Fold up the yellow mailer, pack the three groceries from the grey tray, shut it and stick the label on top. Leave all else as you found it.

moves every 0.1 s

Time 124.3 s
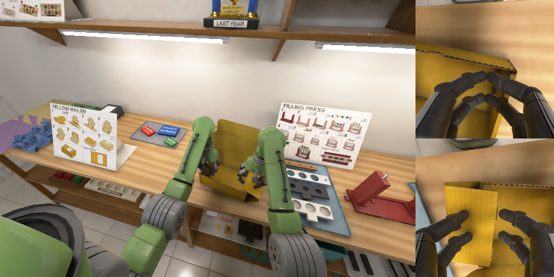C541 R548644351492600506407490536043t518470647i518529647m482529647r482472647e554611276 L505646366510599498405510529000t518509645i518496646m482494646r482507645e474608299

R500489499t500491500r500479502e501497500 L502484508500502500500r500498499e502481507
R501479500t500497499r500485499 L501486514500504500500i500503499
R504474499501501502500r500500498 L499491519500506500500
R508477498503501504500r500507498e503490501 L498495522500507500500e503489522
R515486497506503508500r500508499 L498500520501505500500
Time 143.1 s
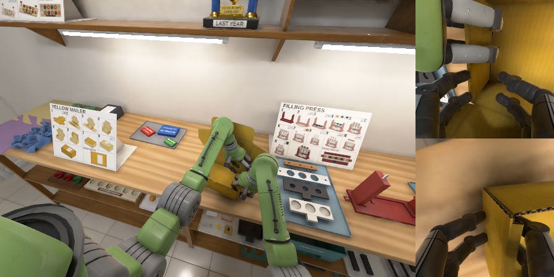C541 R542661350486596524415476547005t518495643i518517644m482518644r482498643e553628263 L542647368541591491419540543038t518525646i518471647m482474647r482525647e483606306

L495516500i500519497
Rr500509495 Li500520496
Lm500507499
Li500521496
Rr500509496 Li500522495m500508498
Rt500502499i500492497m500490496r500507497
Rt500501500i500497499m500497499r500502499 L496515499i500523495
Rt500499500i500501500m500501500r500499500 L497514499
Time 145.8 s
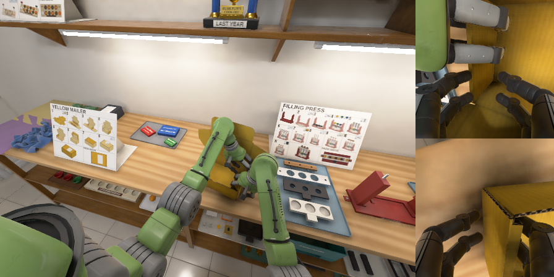C541 R542662350486596524415476546028t518483645i518527646m482528646r482485645e553628264 L543647368541591491419540543035t518525646i518474646m482475647r482525647e484606307

Rt500488501i500514501m500511501r500486502
Rt500495501i500510501m500504500 Lm500503500
Rt500498501i500505501r500496501 Lm500503500
Rt500498501i500497501
Ri500493500m500498501
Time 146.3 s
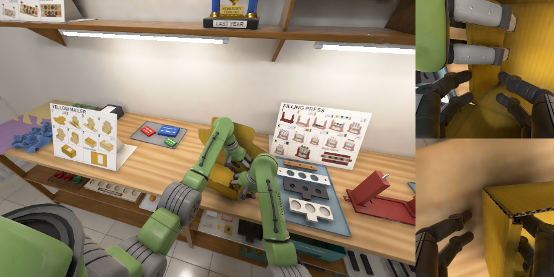C541 R542661350486596524415476546045t518475646i518537647m482536646r482475647e553628264 L543647368541591491419540543035t518525646i518474646m482475646r482525647e484606307

Ri500492500 Li500523495
Rt500497501i500493500 Lm500502500
Ri500493499m500499500
Ri500494499m500499500
Ri500495499m500497500
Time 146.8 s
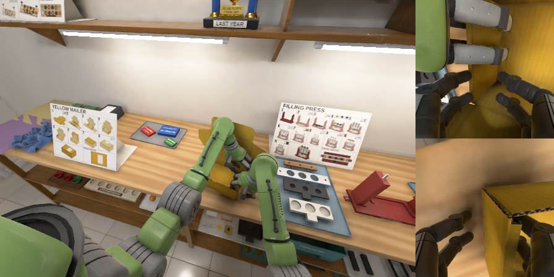C541 R542661350486596523415477547038t518475647i518529647m482534647r482474647e553628264 L543647368541591491419540543035t518525646i518474646m482475646r482525647e484606307

Ri500496499m500496500
Rt501497500m500495499
Rt501496500m500495499
Rm500496500 Lm500501500
Rm500497500
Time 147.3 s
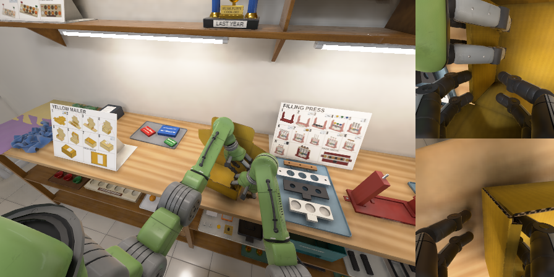C541 R542661350486596523415477547038t519474646i518527646m482528647r482474647e553628264 L543647368541591491419540543035t518525646i518474646m482475646r482525647e484606307

Rt500497501i500499500
Rt500502501m500501500r500505500 L496513499
Rt499503501i500501501m500501500 L496510499m500501501
Rt499504500i500501500r500505500 L496507500501500503500
Rt500505500r500505500 L496503500
Rt500505500r500505500 L495500500
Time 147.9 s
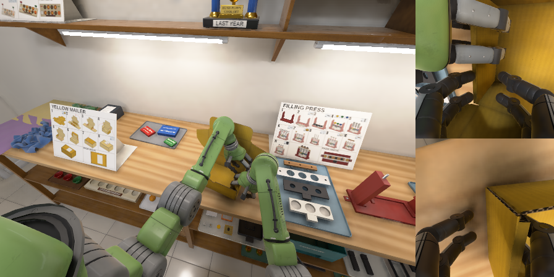C541 R542661350486596523415477547034t518478646i518528647m482530647r482480647e553628264 L542646368539591491418539542027t518525646i518482645m482476647r482525647e483605306

Rt500504500m500499500r500505500 L497497499i500514497m500499500
Rt500504500m500499500r500505500 L497495499i500509497m500499499
Rt500504500m500499500r500505500 L497494499i500504498
Rt500504500r500505500 L497494500i500501499
Rt500504500r500505500 L497496500i500497500
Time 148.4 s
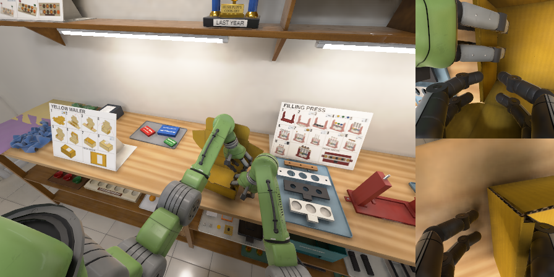C541 R541662349486596523415477546028t518485646i518529646m482532647r482487647e553628262 L541644367538592492418538543019t518525646i518490643m482475646r482525647e484604305

Rt500504500r500506500 L498498500i500492502
Rt500499500r500506500 Li500487503
Rt500499500r500506500 Li500488502
Rt500508497i500489498m500487497r500510495
Rt500518492i500475492m500473491r500523486
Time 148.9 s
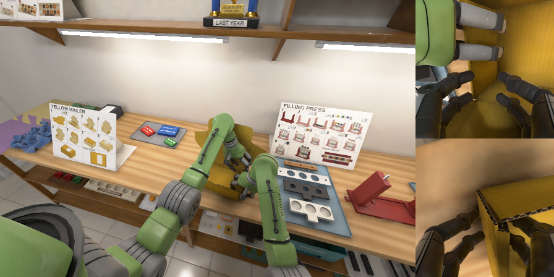C541 R542662349486596523415477547024t518487646i518527646m482530647r482494647e553628262 L541643367538592492418538543033t518525646i518477646m482475646r482525647e483604305

Rt500524487i500465485m500463484r500532477
Rt500517490m500472487r500524482
R500499498t500514492i500477489m500473488r500523484
R500498498 Li500499500
hold
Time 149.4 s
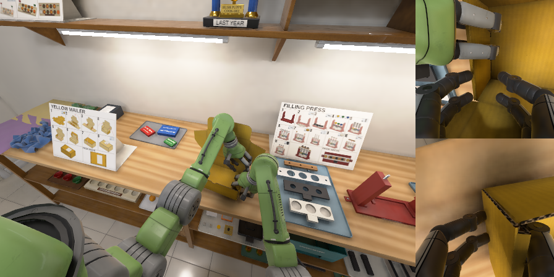C541 R542662349487596523415477547004t518497642i518517643m482521644r482501642e553628262 L541643367538592492418538543034t518525646i518475646m482475646r482525647e483604305

hold
R499501499 L497499498500496500500
R499502499 L495499498500492500500
R500502498 L495500499500494500500
R500502498 L497501499
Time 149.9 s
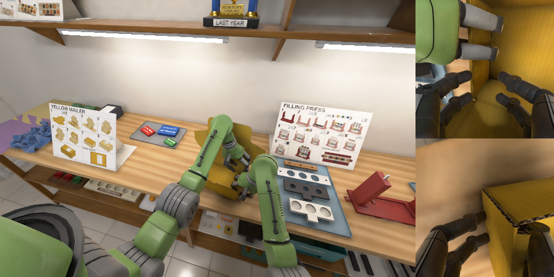C541 R542662349487596523415477547004t518497642i518517643m482521644r482501642e553628262 L539643367539592494415538537035t518525646i518474646m482475646r482525647e482605303

hold
hold
L499500500
hold
hold
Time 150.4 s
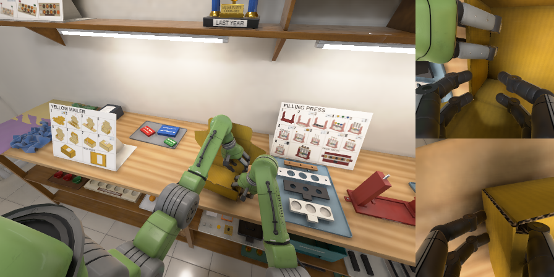C541 R542663349486596523415477547004t518497642i518517643m482520644r482501642e553629262 L539644367539592494415538537035t518525646i518474646m482475646r482525647e482605303

L499500499501502500500
L498502500502504500500
L499504500502504500500
L499507500
L500508499
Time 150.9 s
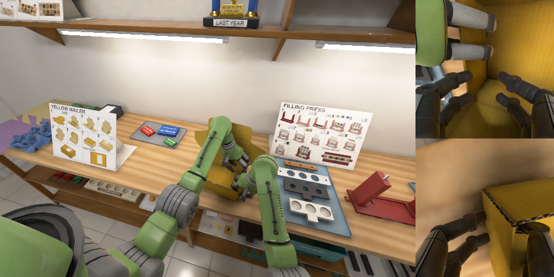C541 R542663349487596523415477547004t518497642i518516643m482520644r482501642e553629262 L538646368538592494417537541034t518525646i518475646m482475646r482525647e482606304

L500509499i500500501
L500509499i500499501
L500508499
L500504498i500497501
hold
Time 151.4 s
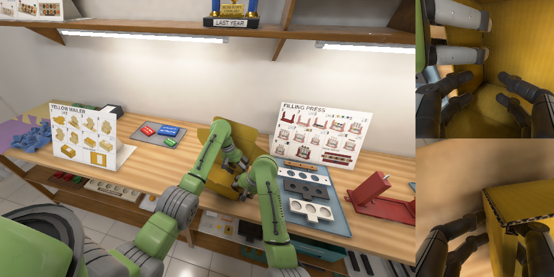C541 R542663349486596523415477547004t518496643i518516643m482519644r482500643e553629261 L538650368538592494417537541033t518525646i518476646m482475646r482525647e482608303

Li500497501
L500500499i500497501
L500499499500499499500t500498500i500501500m500502500r500497499
L499493498496497493500t500496500i500505500m500504500r500494500
L499487498492495488500t500496500i500505500m500504500r500495500
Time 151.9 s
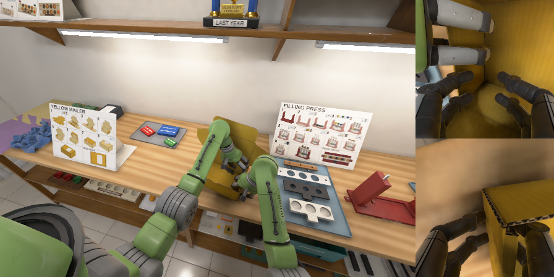C541 R541663349486596524415476547004t518496643i518516643m482520644r482500643e553629262 L538649368542590493418542539030t518524646i518478646m482476646r482523646e480608303

L501485498491494485500t500496500i500505500m500504500r500495500
L504486496490495484500t500496500i500505500m500504500r500495500
L508489495490497483500t500496500i500505500m500504500r500495500
L512490495491499483500t500496500i500505500m500504500r500495500
L514492494491499483500t500496500i500505500m500504500r500495500
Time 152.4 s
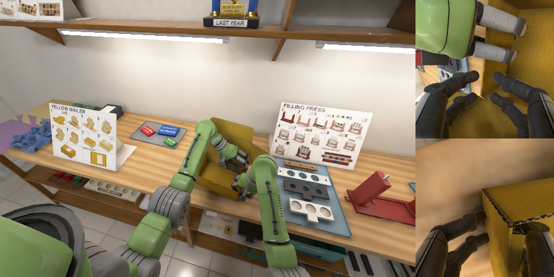C541 R542663349487596523415477547004t518496643i518516643m482520644r482500643e553629262 L543642366567572483432569523016t518517646i518485647m482482646r482516647e476608304

L514492494491499484500t500496500i500505500m500504500r500495500
L508495496494500489500t500496500i500505500m500504500r500495500
Lt500496500i500505500m500504500r500495500
L500499498500500499500t500496500i500505500m500504500r500495500
Lt500496500i500505500m500504500r500495500
